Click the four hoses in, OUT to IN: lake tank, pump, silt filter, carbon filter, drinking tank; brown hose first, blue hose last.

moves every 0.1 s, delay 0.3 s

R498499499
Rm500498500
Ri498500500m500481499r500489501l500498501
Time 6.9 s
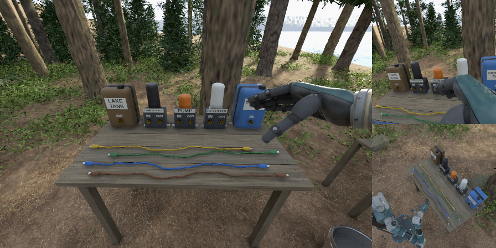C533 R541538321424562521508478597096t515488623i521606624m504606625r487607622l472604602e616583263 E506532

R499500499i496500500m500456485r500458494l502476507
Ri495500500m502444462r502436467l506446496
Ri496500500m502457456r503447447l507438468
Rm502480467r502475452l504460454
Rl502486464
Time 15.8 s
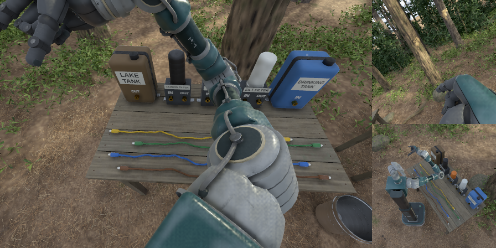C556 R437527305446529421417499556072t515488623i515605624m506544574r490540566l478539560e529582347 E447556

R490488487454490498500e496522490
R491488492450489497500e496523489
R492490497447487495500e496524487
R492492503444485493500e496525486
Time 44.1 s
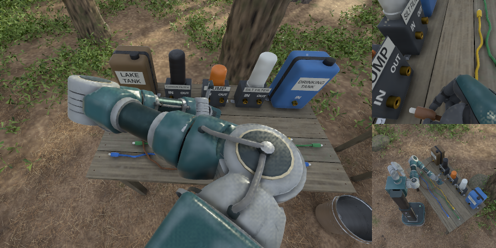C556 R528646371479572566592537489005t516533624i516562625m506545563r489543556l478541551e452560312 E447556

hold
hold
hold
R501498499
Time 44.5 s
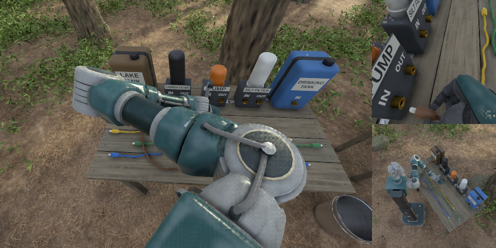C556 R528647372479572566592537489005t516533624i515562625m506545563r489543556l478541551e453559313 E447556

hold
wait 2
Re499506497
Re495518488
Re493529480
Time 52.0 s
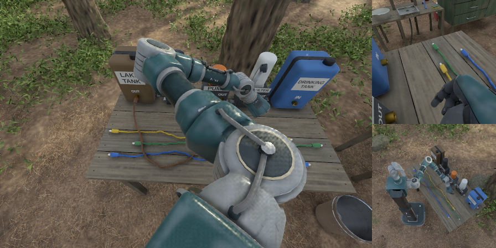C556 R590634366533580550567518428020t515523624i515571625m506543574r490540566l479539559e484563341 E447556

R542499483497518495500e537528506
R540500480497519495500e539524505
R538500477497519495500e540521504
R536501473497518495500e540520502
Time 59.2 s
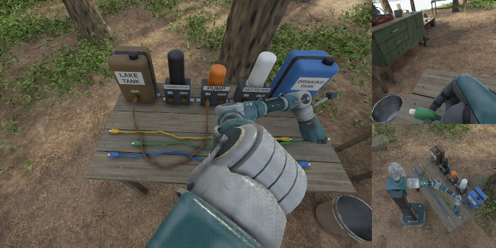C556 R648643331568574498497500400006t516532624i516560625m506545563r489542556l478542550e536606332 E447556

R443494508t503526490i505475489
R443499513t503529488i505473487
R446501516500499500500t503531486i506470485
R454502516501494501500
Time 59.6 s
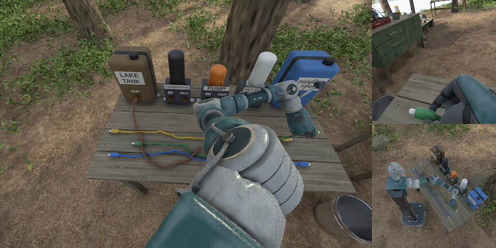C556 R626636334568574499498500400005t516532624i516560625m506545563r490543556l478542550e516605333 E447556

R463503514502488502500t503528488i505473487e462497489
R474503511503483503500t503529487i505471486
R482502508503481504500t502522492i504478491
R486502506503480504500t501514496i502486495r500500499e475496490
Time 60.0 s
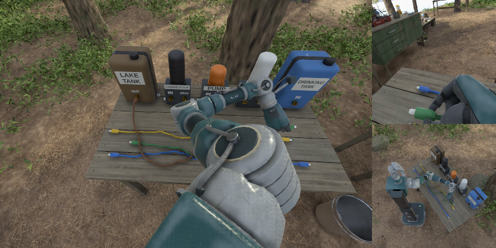C556 R607636341567574505506501400005t516533624i516560625m506545563r490543556l478542550e498605329 E447556

R487502505503480503500e476493492
R487502506503480503500
R487502506503481503500t501516495i503485495
R488502506503481504500
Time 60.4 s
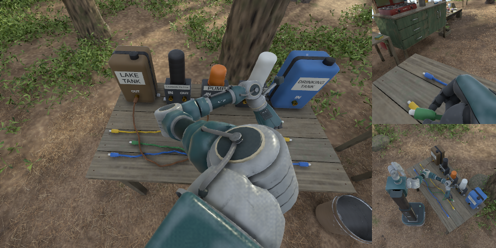C556 R600637345558577526534506406006t516532624i516560625m506545563r490543555l478542550e486602324 E447556

R488502507504480504500
R488502508504480503500
R488502508503480503500
R489503507503480503500
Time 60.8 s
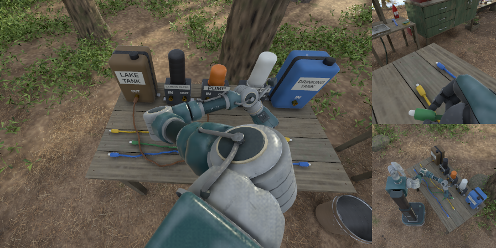C556 R594638349545578544558513419006t515532624i517560626m506545563r490543555l478542550e479602320 E447556

R489503508503480504500e502516483
R489503508503480504500
R489503509503480504500
R490504509504480503500
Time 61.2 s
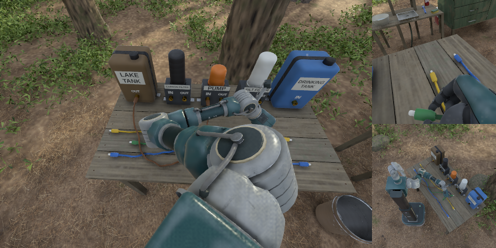C556 R589639354527577558577518439006t515532624i517560626m506545563r490543555l478542550e478606314 E447556

R490504510504480503500
R490504511504481503500t502518495i502483494
R491505512503481504500
R491508515503484503500t501516495i501484494
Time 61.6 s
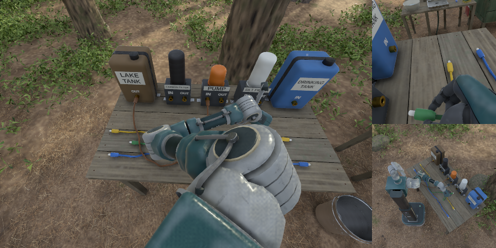C556 R584641358506575566590524464006t515532624i517560626m506545563r490543555l478542550e481614307 E447556

R493510518502488502500t502518494i502482494
R495511518501494501500t501516495i502484495
R499509514
R500505508t502517495i502483494
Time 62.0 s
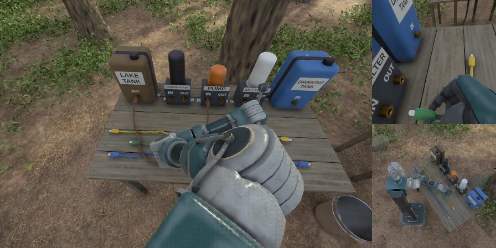C556 R579644365488573567595529486005t515532625i515560626m506545563r490543555l478542550e486619304 E447556

hold
hold
hold
hold
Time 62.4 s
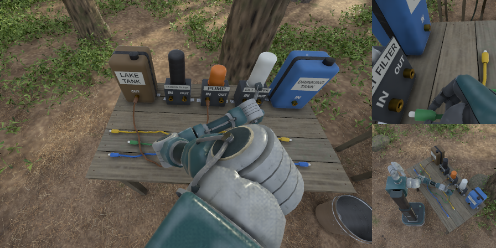C556 R579647370486573567595529488005t514533625i516561626m506545562r490543555l478542550e487619305 E447556

hold
R501500498
hold
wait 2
R501499501500501500500
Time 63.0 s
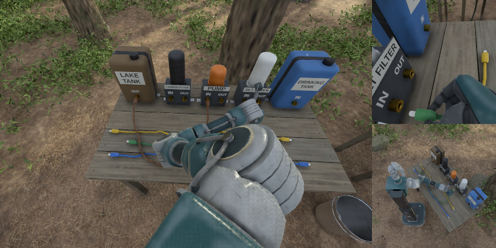C556 R579647369486573567595529488005t514532625i515561626m506545562r490543555l478542550e487619305 E447556

R502499504500503500500
R503499507499505500500
R503499508499506500500
R502498506499506500500
R501498505499504500500
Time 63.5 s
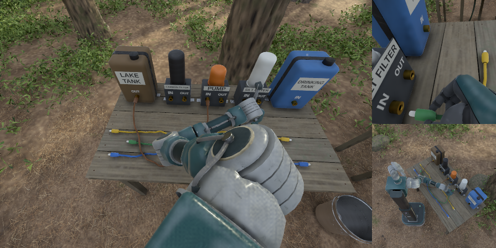C556 R580647371489573567594529484005t514532625i515561626m506545562r490543555l478542550e487618307 E447556

R501499505
R501499506500501500500
R501499507
R501499508
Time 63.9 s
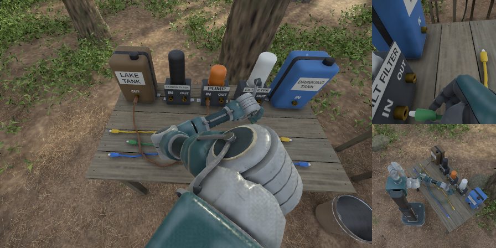C556 R581647374493574567593529478005t514532625i515561626m506545562r490543555l478542550e486615311 E447556

hold
Rt504520493i504479492
Rt505523492i504476491
Rt506526490i505473489
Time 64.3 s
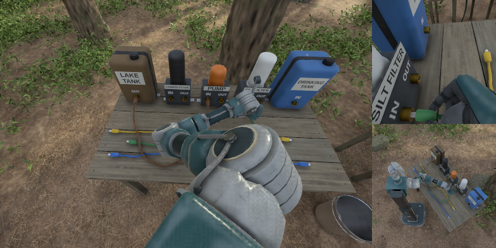C556 R581647377493574567593529478005t513533625i515561626m506545562r490543555l478542550e487614313 E447556

Rt506528488i504470486
Rt506530487i503467483
Rt508532486i507466483
R499500501501500500500t508534484i507465481
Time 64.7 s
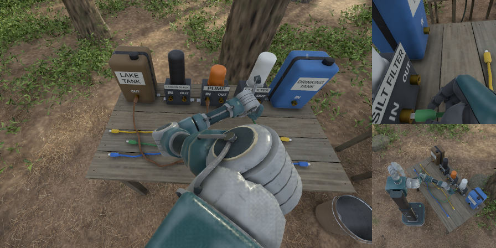C556 R581647377493574567593529478004t512534624i516561626m506545562r490543555l478542550e487614313 E447556

R498501503503501500500t509535483i508464480
R497501506505501500500
R496501508
R497500509
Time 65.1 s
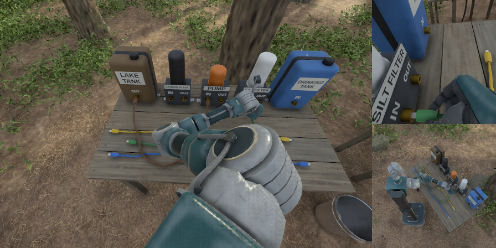C556 R581647377494573568593529477004t512534624i516560626m506545562r490543555l478542550e487614313 E447556

R496499511501500500500
R496499513
R495499515
R495499516t509533484i508462480
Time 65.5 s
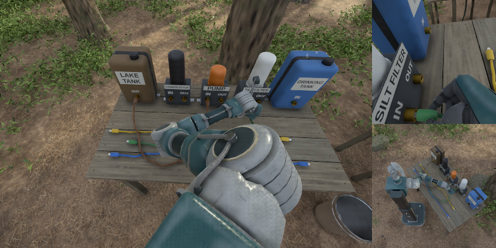C556 R580647380495572570593529477003t511535624i515562626m506545563r490543555l478542550e486613314 E447556

R495500514
hold
hold
R499499504t506517494i504478492e503504499
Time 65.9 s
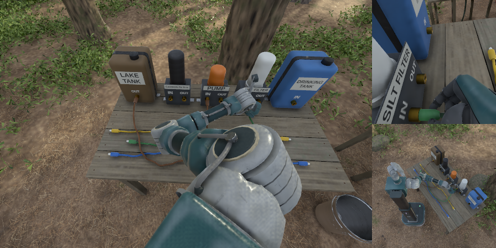C556 R580647382495572570593529476002t507537622i515563626m506545563r490543555l478542550e486612315 E447556

R501499499501499500500t500499500i500499500e504505498
R501499499t500499500i500501500e503503498
Rt500499500i499502500e502500500
Rt501499500i500501500
Rt501498500i500502500
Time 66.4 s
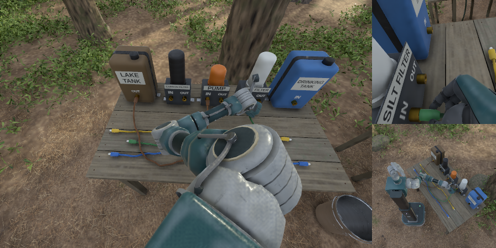C556 R581646381495571570593529477004t507536623i515564627m506545563r490543555l478542550e487613314 E447556

Rt504490501i500506499m500499504r500498504l500499503
Rt505490501i500505498r500499503
Rt506492501i500502499m500499508r500498507l501498506
Rm500499507r500499504l501499503
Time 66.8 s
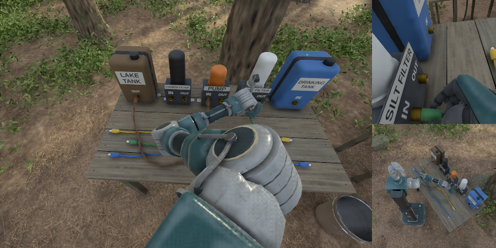C556 R581646381495571570593529477007t507534623i515567627m506545563r490543555l478542550e487613313 E447556

Rt503499500i500498500m500500506l501498504
Rt502500501m500500503r500500502l501499503e503503499
Rm500500502r500500502e510514489
Rm500500502r500500502e519525477
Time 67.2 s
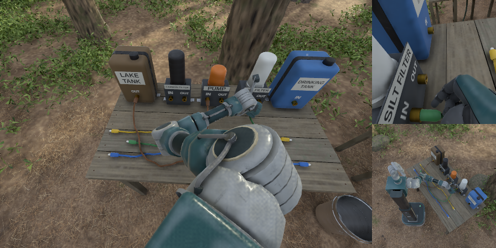C556 R581646381495571570593529477017t513525624i515570626m506543571r490541562l478540556e487613313 E447556

R500500498r500500502l500500501e527530471
Rr500500502l500500501e531529470
R500500498499501500500e534526471
R500500498e537523472
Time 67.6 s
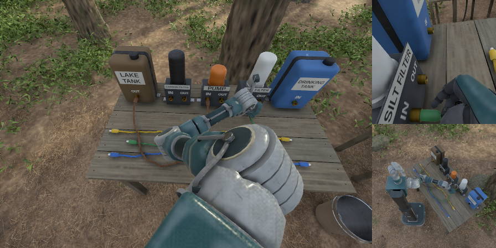C556 R581646381495571570593529477016t515525625i515569625m507543574r490541564l479539558e493622305 E447556

Re539520473
Re541517474
Re543513476
R501499498e545510477
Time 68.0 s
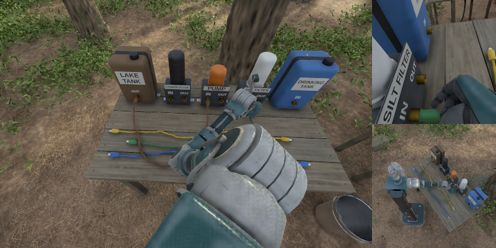C556 R581646381496572570593529476016t515525625i515569625m507543574r490541566l479539559e507631293 E447556

Re547506478
Re548502480
R500500498e549499482
R500500498500500500500e550495484
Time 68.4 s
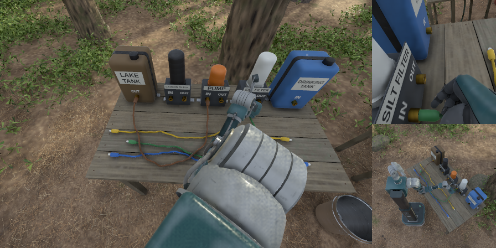C556 R581646381495571570593529476016t515525625i515569625m507543574r490541566l479539559e525636283 E447556

Re550491487
Re549487490
R500500499e549485492
R500498497t500498500i500502500e544483494
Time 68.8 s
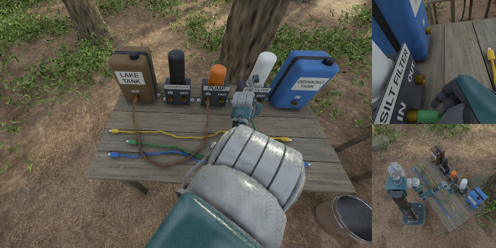C556 R580646381495571570593529476016t515525625i515569625m507543574r490541566l479539559e545634276 E447556

R500490492e529488494
R496482488500499500500e513494493
R488478485500495499500e506497490
R481480486501490498500e506497486
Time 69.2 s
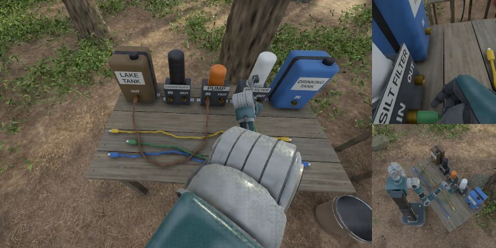C556 R580646380495571570593530477017t515524625i515570625m507543574r490541566l479539559e561628272 E447556

R480486489502485497500e509496482
R482492493502482497500e511494481
R484495496502481497500e514491482
R484497497502480497500
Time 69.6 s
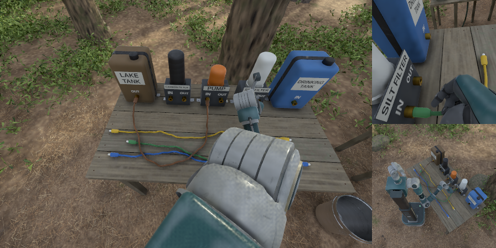C556 R575638375490571570595528486019t515523625i515571625m507543574r490541566l479539559e565627266 E447556

R484497498502480497500
R485498498502480497500
R485498498502480497500e518485487
R484499499503481497500e519483489
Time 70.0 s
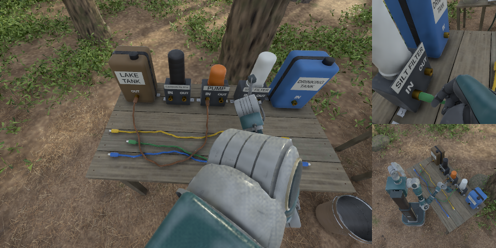C556 R568636373474570567596523513019t515523625i515571625m507543574r490541566l479539559e570623259 E447556

R484499499503481497500e519483492
R484499499502480497500
R484499500502480497500e516485497
R483499500502480497500e514486499
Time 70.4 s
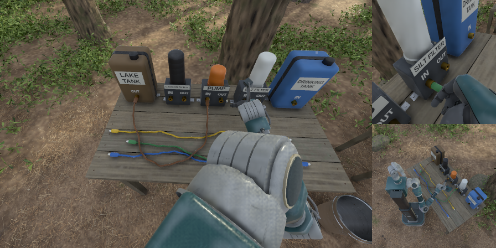C556 R561635373460569560590518540019t515523625i515571625m507543574r490541566l479539559e577617254 E447556

R483500500502481497500e517483502
R483499500502481497500
R484499500502480497500
R483500500502480497500e518481509
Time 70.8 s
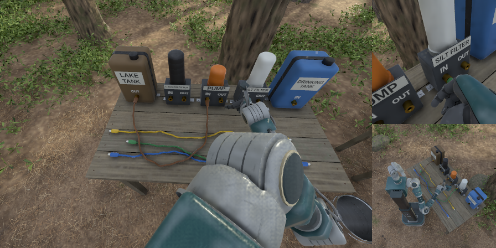C556 R554635372447569549576512564019t515523625i515571625m507543574r490541566l479539559e584610253 E447556

R483500500502480497500e510490510
R482499501502481497500e505496510
R482498501502481497500e504497512
R479499500502480497500e502500514
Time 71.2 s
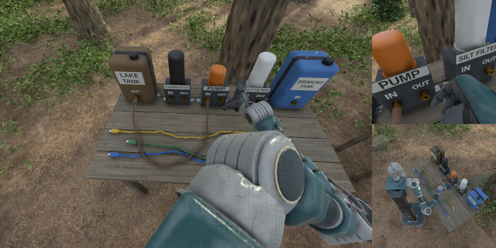C556 R547635372439571535555507583019t515523625i515571625m507543574r490541566l479539559e591603256 E447556

R473499500502481497500e501502517
R464498500502483497500e500502520
R453499499502490498500
R445499497501496499500
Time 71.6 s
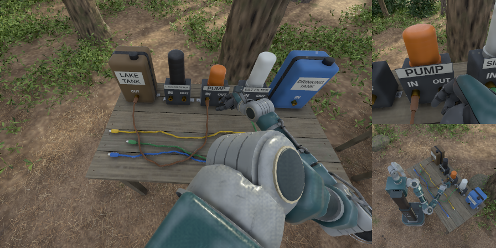C556 R539634372435573520531502595019t515523625i515571625m507543574r490541566l479539559e592603261 E447556

R441499496
R441499496
R442499495
R443500492
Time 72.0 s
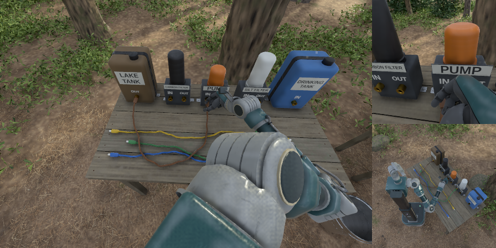C556 R519634371434574513519499598019t515523625i515571625m507543574r490541566l479539559e585611268 E447556

R444500487
R445501481
R448501474
R451502469e465519491
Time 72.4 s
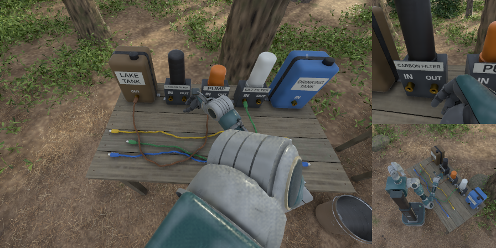C556 R496634368434574513519500598019t515523625i515571625m507543574r490541566l479539559e570623274 E447556

R455503464e473513489
R458504461e484507492
R460506459e494502498
R461509458501500500500e494502499
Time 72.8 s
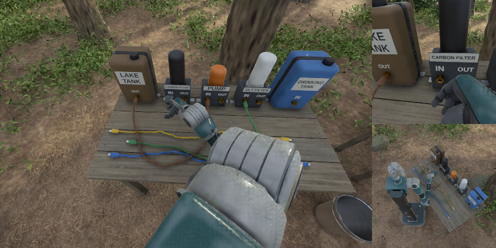C556 R475634357434574513519500598019t515523625i515571625m507543574r490541566l479539559e556631271 E447556

R462513461e493502503
R464518466e492502508
R471524477e491502506
R478526488e493502505
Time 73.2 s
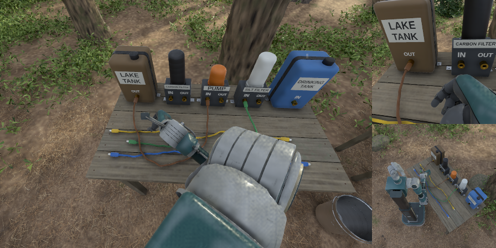C556 R458638341434574513519499598019t515523625i515571625m507543574r490541566l479539559e552633270 E447556

R485522496500500500500e494501505
R491517499
hold
R499503499
